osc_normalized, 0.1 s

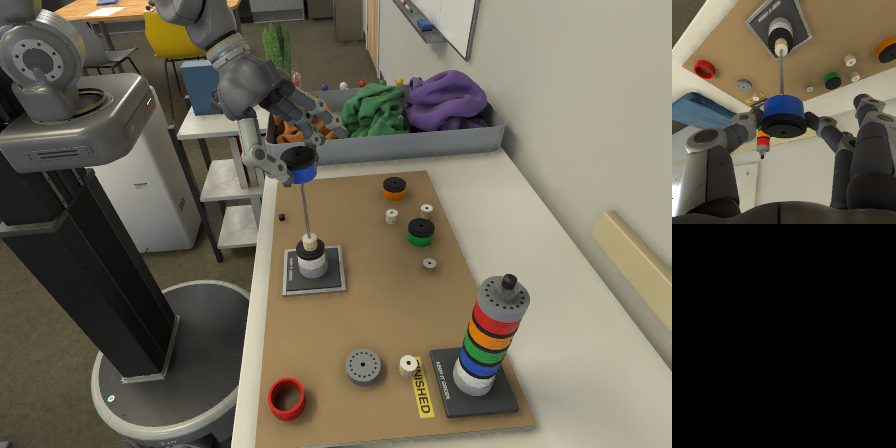R 493 -217 285, 43 -27 -86, 61 79 5, 50, tips 0 -38 176, 30 99 175, 0 35 178, -30 95 176. Base. Camera 520 -766 626, 4 75 -67, 99 -10 -5

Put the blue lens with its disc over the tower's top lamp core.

[0.001, 0.001, -0.027, 0.000, 0.000, 0.000, 0.54, 0.000, 0.000, 0.000, 0.000, 0.000, 0.000, 0.000, 0.000, 0.000, 0.000, 0.000, 0.000, 0.000, 0.000, 0.000]
